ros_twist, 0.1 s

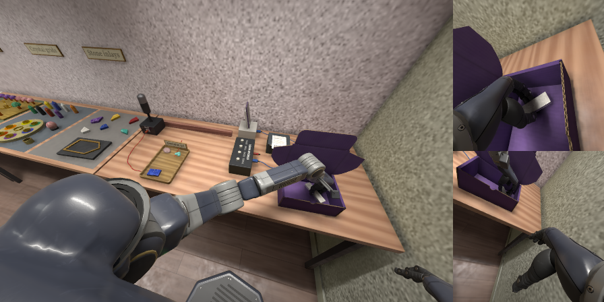R 324 -323 130, 0 0 -100, 100 0 0, 96, tips 15 -12 123, 21 106 124, 4 106 125, -13 107 122, -28 104 102. L 610 -127 27, 1 -1 -100, -75 66 -1, 23, tips 14 -26 125, 23 -64 125, 6 -63 126, -10 -43 56, -22 -42 51. Base. Head 30 44. Camera 104 39 627, 62 36 -70, 50 -87 0

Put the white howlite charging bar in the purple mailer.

right_twist: {linear: {x: 0.000, y: 0.000, z: 0.000}, angular: {x: 0.00, y: 0.00, z: 0.00}}
right_gripper: {position: 0.096}
right_thumb: {thumb_x: 0.000, thumb_y: 0.000, thumb_z: 0.000}
right_index: {index_x: 0.000, index_y: 0.000, index_z: 0.000}
right_middle: {middle_x: 0.000, middle_y: 0.000, middle_z: 0.000}
right_ring: {ring_x: 0.000, ring_y: 0.000, ring_z: 0.000}
right_little: {little_x: 0.000, little_y: 0.000, little_z: 0.000}
left_twist: {linear: {x: 0.004, y: 0.002, z: -0.015}, angular: {x: 0.00, y: 0.00, z: 0.00}}
left_gripper: {position: 0.008}
left_thumb: {thumb_x: 0.005, thumb_y: 0.050, thumb_z: 0.010}
left_index: {index_x: 0.006, index_y: -0.015, index_z: 0.008}
left_middle: {middle_x: 0.001, middle_y: -0.021, middle_z: 0.010}
left_ring: {ring_x: 0.000, ring_y: 0.000, ring_z: 0.000}
left_little: {little_x: 0.000, little_y: 0.000, little_z: 0.000}
cmd_vel: {linear: {x: 0.000, y: 0.000}, angular: {z: 0.00}}
head: {pan: 0.00, tilt: 0.00}
